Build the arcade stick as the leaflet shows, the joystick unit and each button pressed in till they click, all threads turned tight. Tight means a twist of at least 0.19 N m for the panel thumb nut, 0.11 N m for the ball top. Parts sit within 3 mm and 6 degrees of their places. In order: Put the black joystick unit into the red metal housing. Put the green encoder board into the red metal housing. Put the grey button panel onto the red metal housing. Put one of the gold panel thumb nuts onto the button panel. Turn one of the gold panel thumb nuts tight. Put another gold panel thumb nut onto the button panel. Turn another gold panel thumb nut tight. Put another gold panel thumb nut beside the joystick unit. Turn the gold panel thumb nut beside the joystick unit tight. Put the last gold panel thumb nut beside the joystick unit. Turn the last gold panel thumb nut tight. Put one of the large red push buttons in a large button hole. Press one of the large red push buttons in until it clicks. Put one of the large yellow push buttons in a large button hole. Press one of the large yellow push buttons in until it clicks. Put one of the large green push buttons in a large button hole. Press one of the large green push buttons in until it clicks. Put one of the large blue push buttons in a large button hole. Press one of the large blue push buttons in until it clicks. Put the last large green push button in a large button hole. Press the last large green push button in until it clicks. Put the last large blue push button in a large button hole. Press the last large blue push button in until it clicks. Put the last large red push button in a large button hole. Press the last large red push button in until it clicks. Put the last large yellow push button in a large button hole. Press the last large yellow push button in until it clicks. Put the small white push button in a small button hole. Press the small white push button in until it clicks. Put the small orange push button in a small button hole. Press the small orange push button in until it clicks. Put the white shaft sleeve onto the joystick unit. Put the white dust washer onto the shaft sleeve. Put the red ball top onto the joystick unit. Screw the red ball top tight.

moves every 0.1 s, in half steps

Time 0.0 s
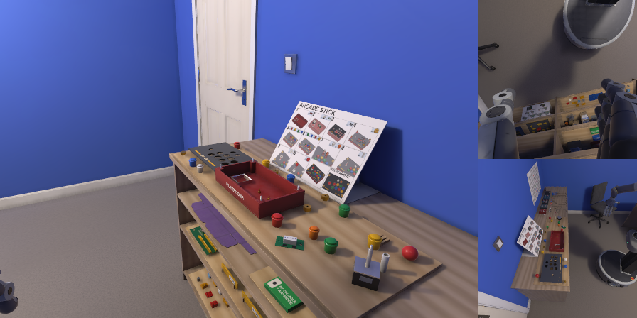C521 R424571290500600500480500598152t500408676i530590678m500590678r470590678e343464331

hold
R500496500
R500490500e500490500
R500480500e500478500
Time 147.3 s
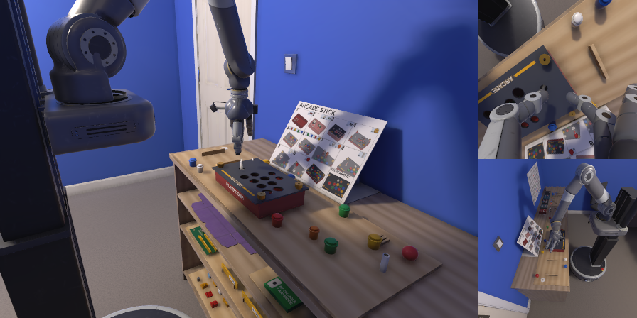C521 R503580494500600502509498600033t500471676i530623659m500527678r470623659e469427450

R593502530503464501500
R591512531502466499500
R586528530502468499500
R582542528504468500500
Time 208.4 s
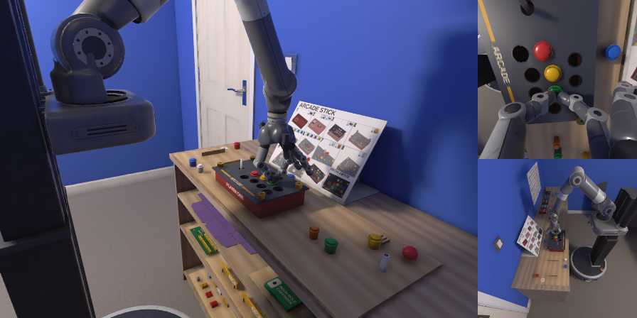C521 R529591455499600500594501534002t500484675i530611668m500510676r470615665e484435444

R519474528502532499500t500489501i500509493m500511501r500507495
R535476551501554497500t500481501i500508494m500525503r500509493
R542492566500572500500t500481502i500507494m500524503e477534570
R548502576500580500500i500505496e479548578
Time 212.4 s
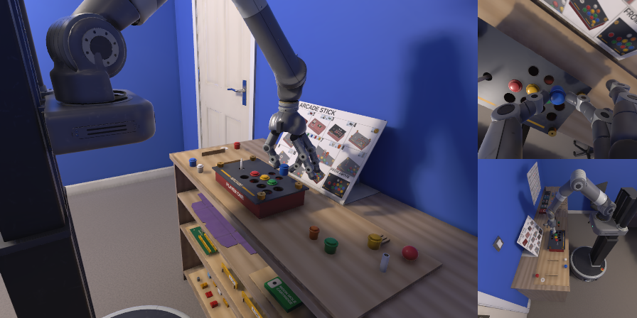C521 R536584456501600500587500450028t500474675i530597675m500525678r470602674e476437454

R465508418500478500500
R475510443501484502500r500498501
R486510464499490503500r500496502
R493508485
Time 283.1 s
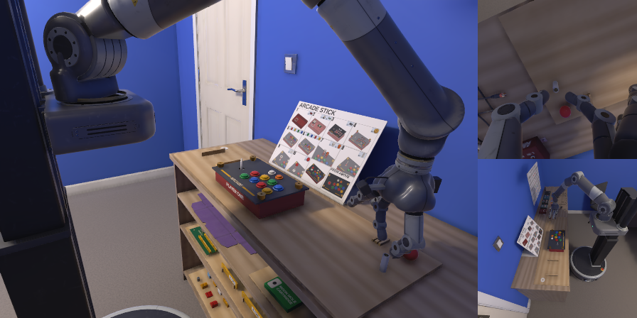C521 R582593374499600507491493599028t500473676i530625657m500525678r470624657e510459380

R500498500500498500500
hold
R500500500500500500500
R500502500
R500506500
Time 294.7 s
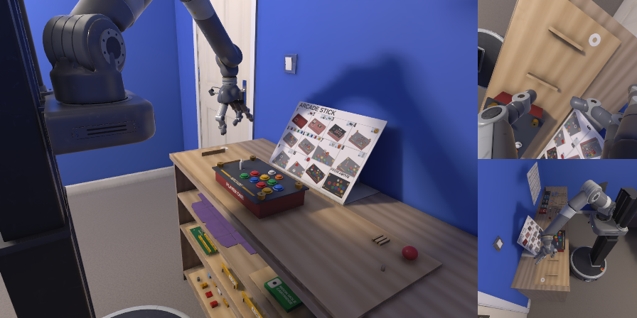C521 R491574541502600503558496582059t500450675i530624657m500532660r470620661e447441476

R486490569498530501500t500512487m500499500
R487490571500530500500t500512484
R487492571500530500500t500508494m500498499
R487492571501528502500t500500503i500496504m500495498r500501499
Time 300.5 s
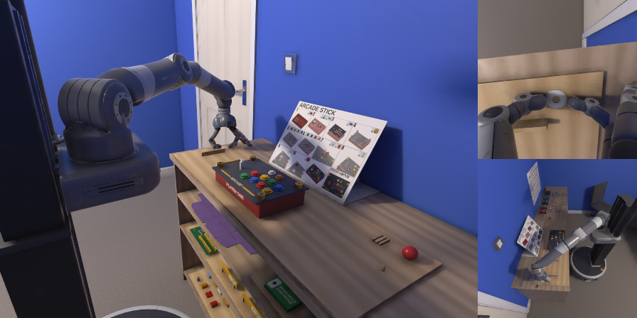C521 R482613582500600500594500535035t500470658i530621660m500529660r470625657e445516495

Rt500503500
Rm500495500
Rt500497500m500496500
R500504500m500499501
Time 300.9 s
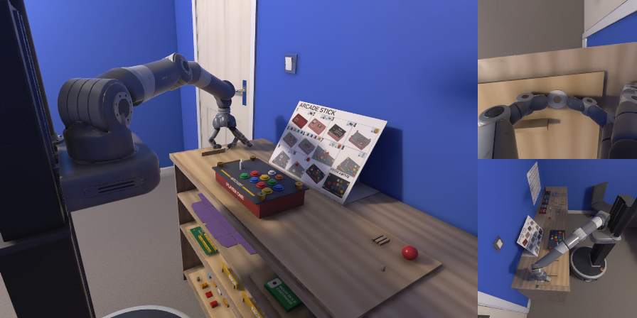C521 R482613582500600500594500535030t500472657i530621661m500525660r470625657e445516495

Rt500500499i500503497m500498500r500498501
Rt500503500i500499501m500496499r500493506
Ri500496503r500493506
Rt500503500i500494504m500496499r500492506
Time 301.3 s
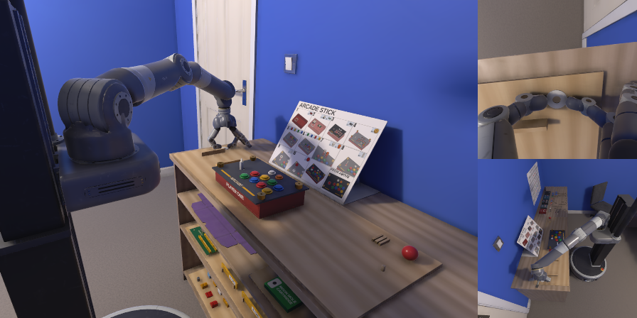C521 R482613582500600500594500535029t500472657i530618663m500524659r470619661e445517495

Rt500503499i500494504r500492506
Ri500492505m500495498r500492506
Ri500492505r500492505
Ri500492505r500492505
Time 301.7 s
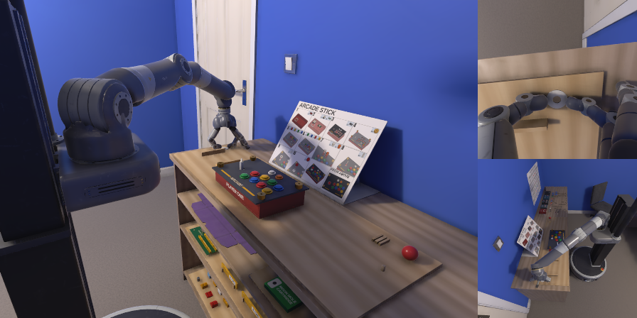C521 R482613582500600500594500535029t500472657i530609669m500524660r470610668e445517495

Ri500492505r500493504
Ri500493504r500493504
hold
R499506498498500501500
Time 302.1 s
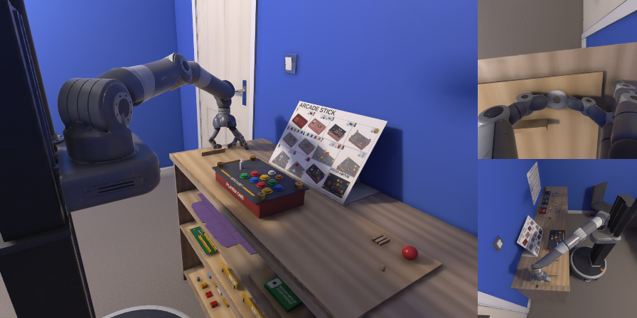C521 R482613582501600501594499535029t500472658i530605671m500524660r470605671e444516495

hold
hold
R498496497
R498486492
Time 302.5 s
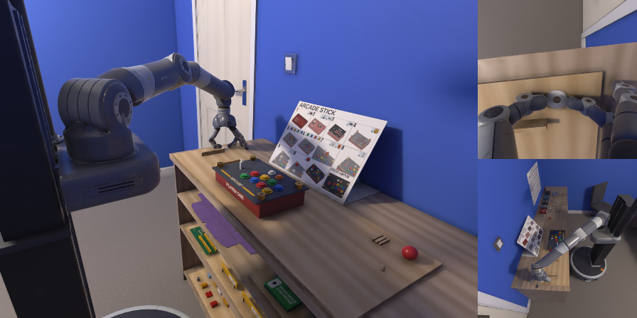C521 R482613582501600500594499535029t500472658i530603672m500524660r470603672e444516495

R501468478
R508452463
R514442442500502500500
R516442425498504501500
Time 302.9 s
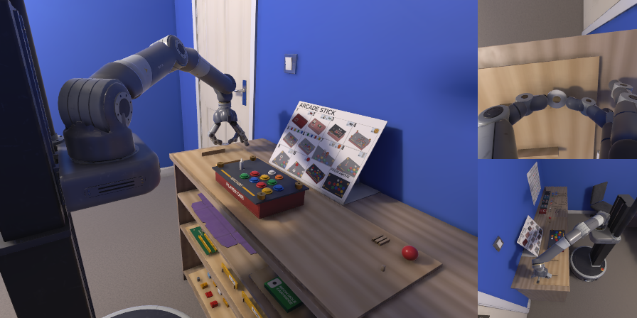C521 R484604574500600501594499535029t500472658i530601673m500524660r470601673e441499492

R517440415498504501500
R518440414
R518442414497502499500
R520448413497504499500e488424456
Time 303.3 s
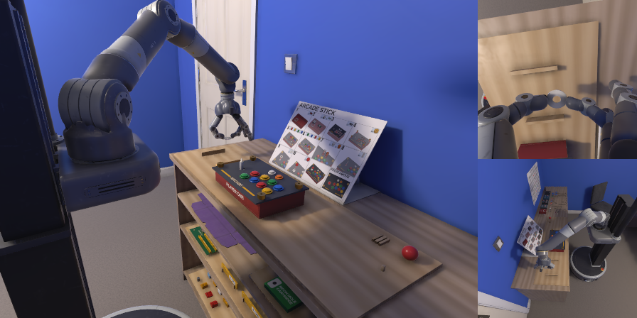C521 R487591556500600501595500533029t500472658i530601673m500524660r470601673e439477482

R521460410498504501500e490432457
R520472406498504501500
R522486400497504499500
R521494399
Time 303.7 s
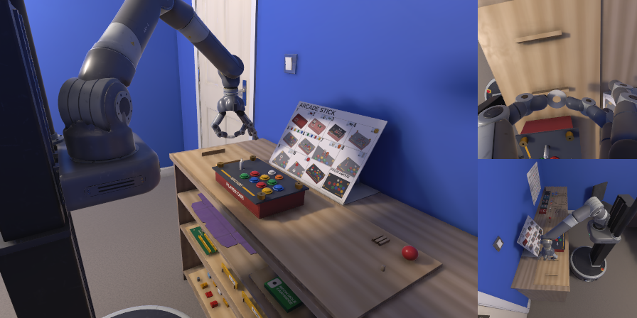C521 R492585535500600501596499530029t500472658i530601673m500524660r470601673e438462471

R522498398498504501500
R525500398
R525500398497504499500
R522500400497504499500
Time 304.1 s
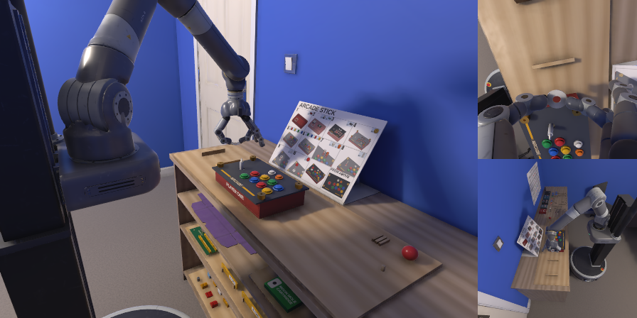C521 R497585515500600501596500528029t500472658i530601673m500524660r470601673e440453461

R521500399498504501500
R522500398498504501500
R521498403498504501500
R519498411
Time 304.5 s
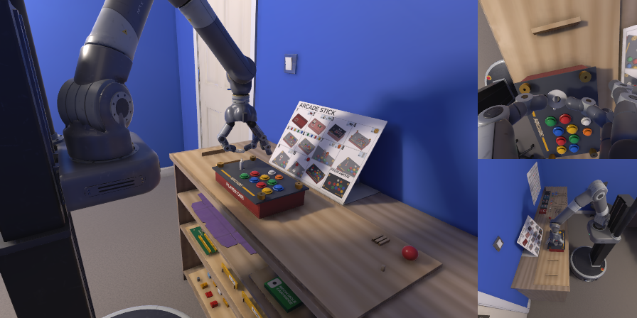C521 R501585493500600501597500525029t500472658i530601673m500524660r470601673e443446451

R515500432498502501500
R509500457
R505500481497502499500e495500499
R501500495e491502505
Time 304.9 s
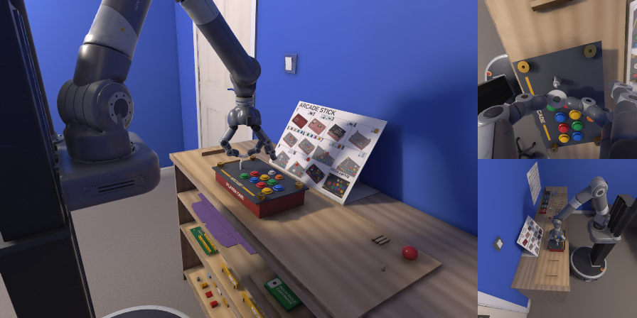C521 R504584480500600500597500523029t500472658i530601673m500524660r470601673e444444446

hold
hold
R499502503
R498506508
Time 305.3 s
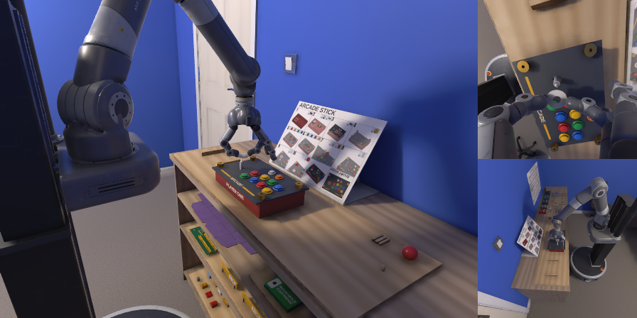C521 R504585480500600499597500523029t500472658i530601673m500524660r470601673e444445447

R495510515
R494512518503500501500
R496514516
R497516511
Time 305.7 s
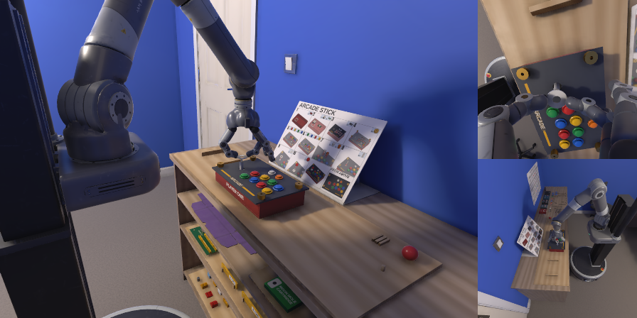C521 R503587483500600500597500523029t500472658i530601673m500524660r470601673e445446449

R497518507
R499516503
R500514500
R500514500
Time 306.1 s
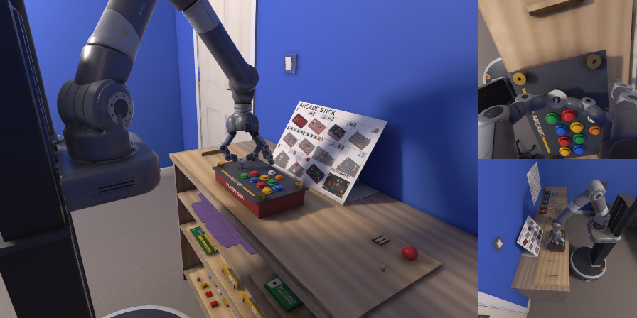C521 R503591484500600500597500523029t500472658i530601673m500524660r470601673e446448452

R499512498
hold
R502502499t500503499i500499500m500496499r500499500
hold
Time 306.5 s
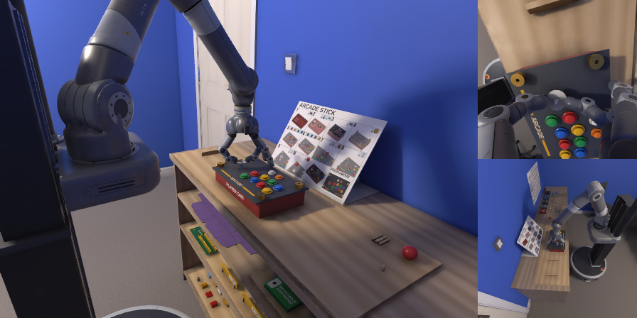C521 R503593484500600501597500523027t500472657i530600674m500523659r470601673e447449453

hold
Rt500504499
hold
R500502500
R498506501501500497500
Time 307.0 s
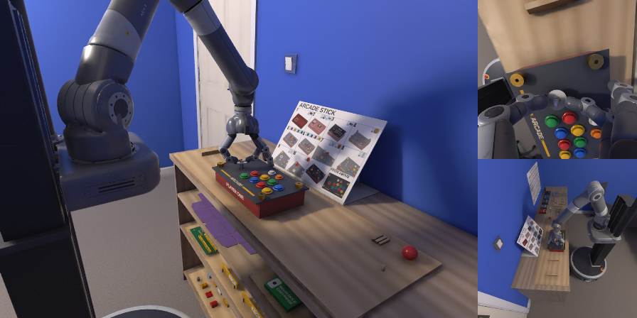C521 R503593484500600501597500523027t500473658i530600673m500523660r470600673e447449453

R497510499501500495500
R499514498502500492500
R500514500502500492500
R500514500502500492500
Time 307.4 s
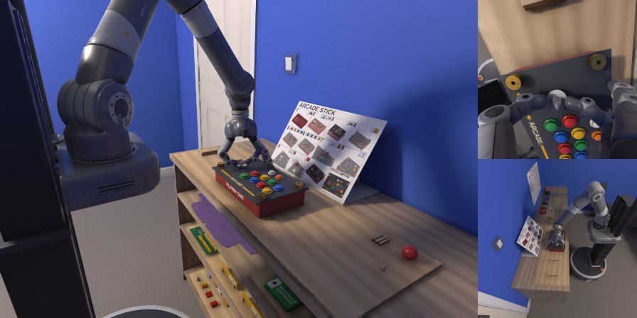C521 R503596484505600502597495523027t500473658i530600673m500523660r470600673e446449453

R499512498
R499508498501500495500
R500504500501500497500
hold
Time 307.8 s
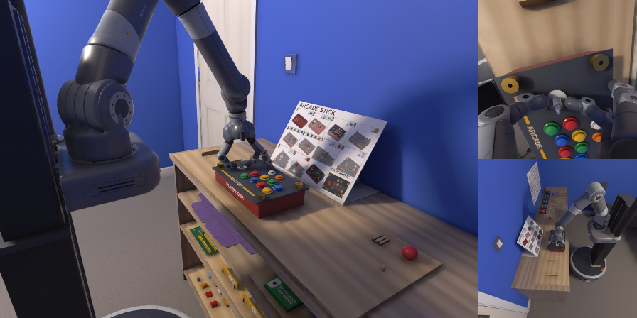C521 R503597484509600503597491523027t500473658i530600673m500523660r470600673e445449454

hold
Rt500502499
R500500500500498500500t500501500m500499500
Rt500499500m500501500
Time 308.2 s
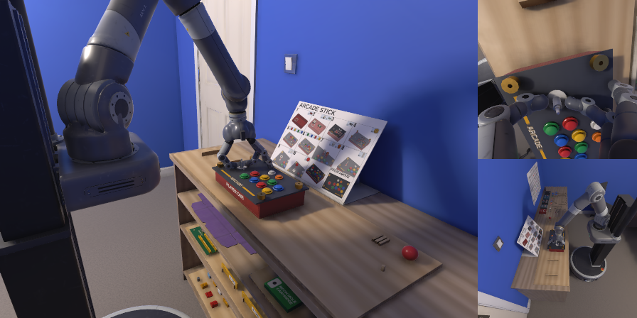C521 R503597484509600503597491523027t500473658i530600673m500523660r470600673e445449454

Rt500498500m500502500
Rt500496500m500504500
Rt500495500m500505500
hold
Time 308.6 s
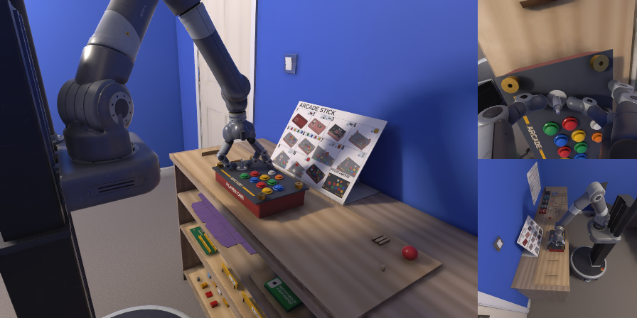C521 R503597484509600503597491523034t500470658i530600673m500527660r470600673e445449454

Rt500498500
R500496500
R500488500
R500474500i500506497r500506497
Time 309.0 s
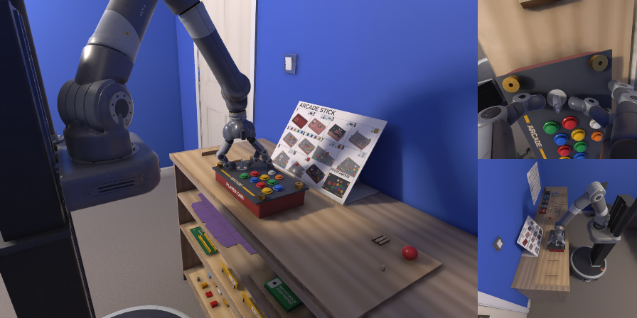C521 R503596484509600503597491523038t500468658i530600673m500529660r470600673e444449453

R500460500i500513492r500513492
R499458498i500515490r500515490
R500466500i500514491r500514491
R500480500i500509494r500509493
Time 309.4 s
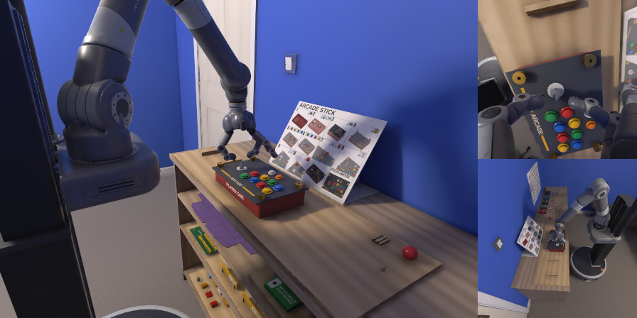C521 R503588484509600503597491523038t500468658i530616664m500529660r470616664e441445449

Ri500507494r500508494
R500498500i500505495
Ri500505496r500504497
Ri500503498
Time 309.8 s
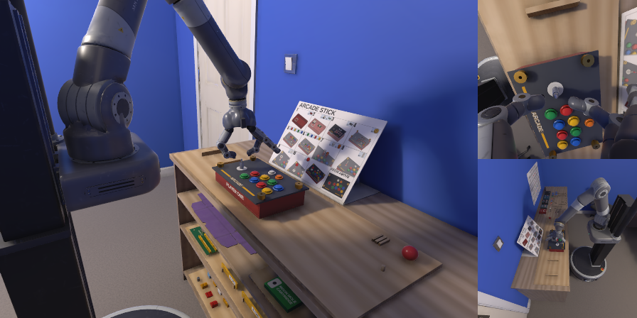C521 R503587484508600503597491523038t500468658i530625657m500529660r470624657e440444448

Rt500499502m500502502
Rt500488511m500514511
Rt500468520m500536519
Rt500449516m500551515
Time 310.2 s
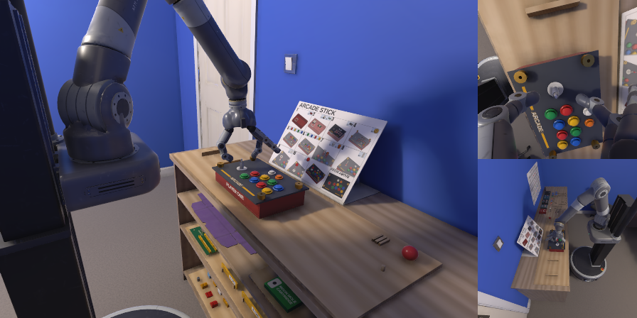C521 R503587484508600503597491524083t500448674i530625657m500554677r470624657e440445448

Rt500457508m500544506
Rm500525499
Rt500485497m500510498
hold
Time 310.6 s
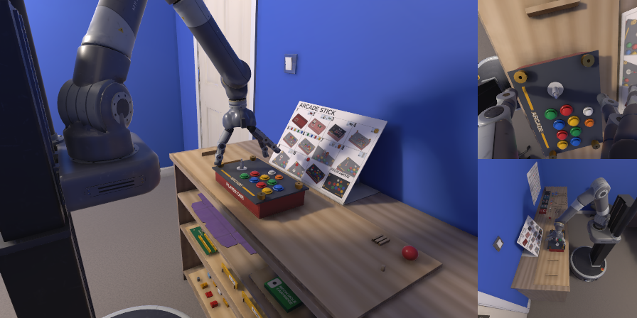C521 R503587484508600503597491524152t500410677i530625657m500589678r470624657e440445448

hold
R513500487500496500500t500506499m500492500
R527500472498492501500t500511500m500488500
R548500452499486503500t500511500m500488500
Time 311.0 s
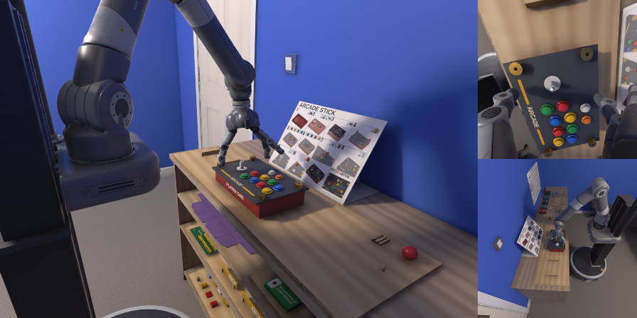C521 R507587480508600502596492528140t500416676i530624657m500580678r470624657e443444447

R564500436499480503500t500510500m500489500
R576500424501478502500t500508500m500489500
R578500420501478502500t500507500m500489500
R580500419498478501500t500506499m500489499e554510477
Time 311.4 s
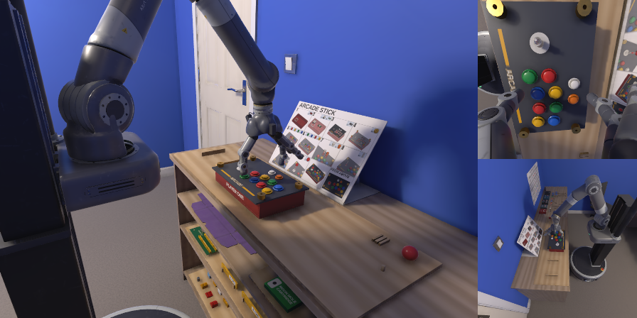C521 R523587463506600504590493544117t500426677i530624657m500566678r470624657e455445441

R580500419498476501500t500507499m500489500e554512477
R581498421498476501500t500507499m500488500e556514473
R580500419498478501500t500508499m500487500e557516470
R580500419498478501500t500509500m500488500e558518468
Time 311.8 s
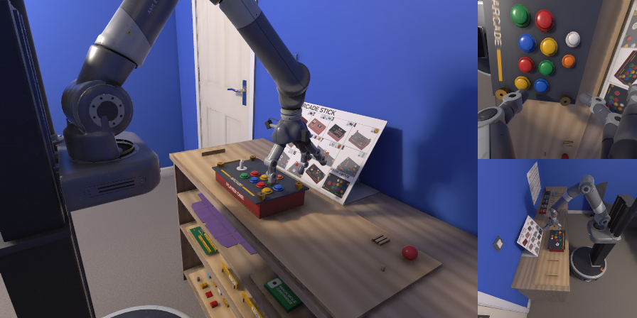C521 R541587446504600503580495560094t500434676i530624657m500551678r470624657e467448435

R578500420498476501500t500509500m500488500e558522468
R581498421500476500500t500510500m500488500e555524467
R580500419500478500500t500510500m500488500
R580500419498478501500t500510500m500495500
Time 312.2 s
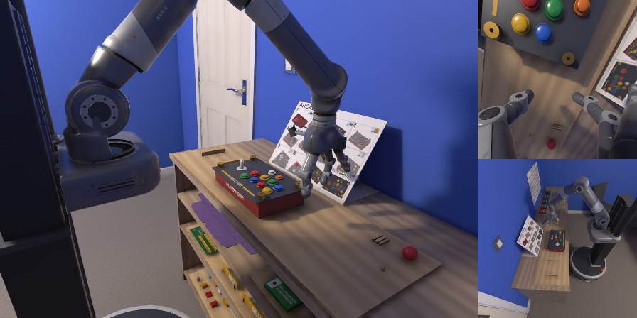C521 R559587428502600503568496573069t500445676i530624657m500537678r470624657e480454427

R579500422498476501500t500511500m500496500
R579500422497476499500t500512500
R580500419499478498500t500512500m500498500
R580500419500478500500t500501500m500498500
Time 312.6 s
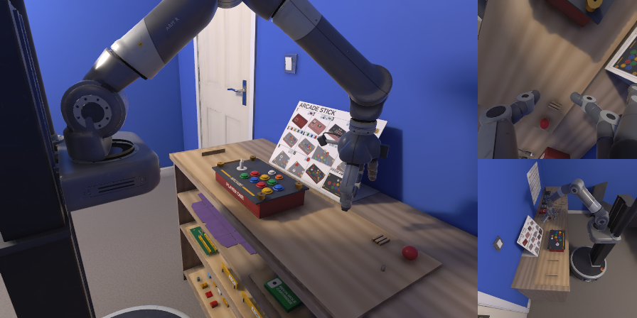C521 R577587410501600502553498585054t500457676i530624657m500535678r470624657e493462418

R580500419498476501500t500502500i500497503m500493499r500498502
R579504422497476499500t500503500i500501500m500499500r500500499
R576510424499478498500t500505500m500501500
R571522427499480498500t500505500i500501499r500501499
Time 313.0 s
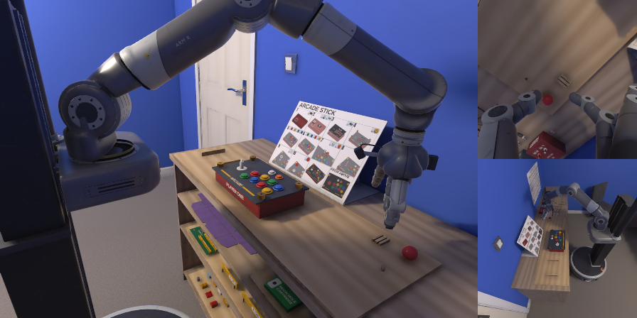C521 R594588393499600501537499593050t500460676i530624657m500533678r470621661e505475408

R563532434499482498500t500501500m500499500
R547530453499486498500t500503499i500498502m500494499r500501499
R528522474499492498500t500502500i500501498m500501500r500504496
R512512488i500502498
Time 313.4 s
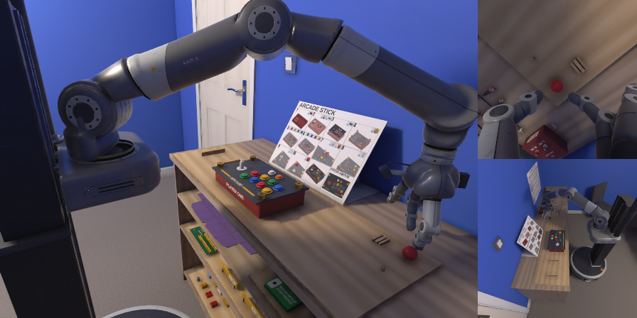C521 R603594384499600500528500596046t500462676i530622660m500532678r470620661e512489400

R503504498i500503497
Ri500503497r500503497
R500498500499500498500i500504496r500503497
hold
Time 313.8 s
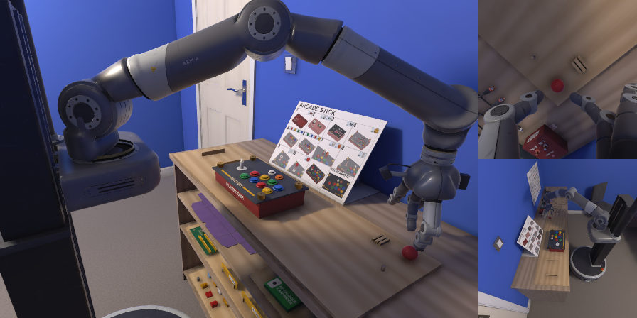C521 R603594384500600500528500596048t500463676i530621660m500534678r470620661e512489400

Ri500503497r500503497
R500502500
R501508502r500503497
R501518502i500503497r500503497
R499532503r500506494
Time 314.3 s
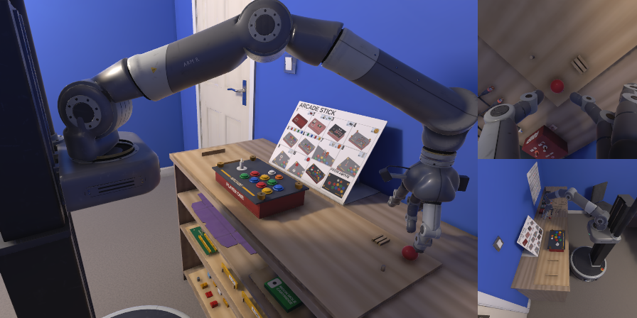C521 R603596384500600500528500596048t500463676i530620661m500534678r470618663e513490400

R498544501e509522506
R500548500i500503497
R501540502t500504500i500505495m500496500
R500526500t500505500i500506495
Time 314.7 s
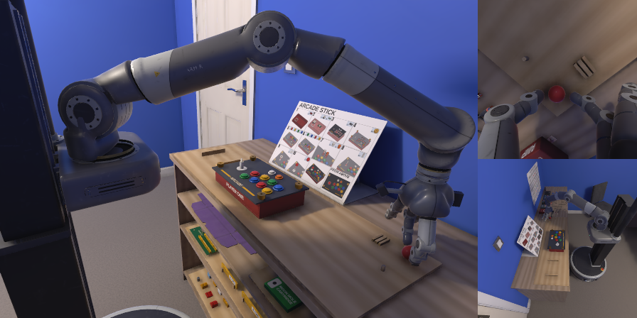C521 R603606384500600500528500596047t500464676i530618662m500533678r470619662e515496401

R500512500502498499500t500505500m500496500
R500506500t500505500m500496500
R500502500500500500500t500505500m500496500
R500500500t500505500m500496500
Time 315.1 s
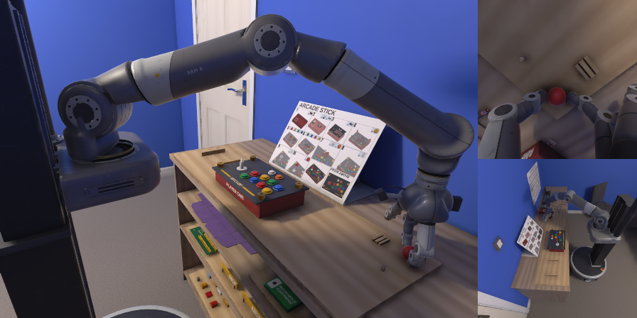C521 R603608384500600500528500596037t500469676i530624658m500529678r470619662e515497400

Rt500505500m500496500
Rt500499500m500496500
Rt500501500m500499500
R498498501t500504499i500499500m500494499r500505496
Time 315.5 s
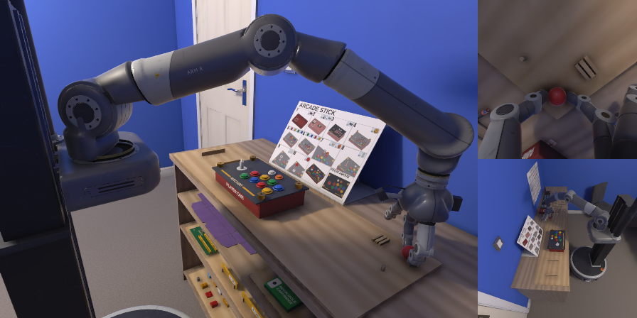C521 R603608384500600500528500596031t500471676i530624658m500526678r470619662e515497400

R498492501t500509498i500495504m500490497r500501499
R496480505500498500500t500511496i500492507m500486495r500496503
R486464515500490500500t500510497i500493506r500492506
R471450529500480500500t500511497i500494504m500486496r500494505
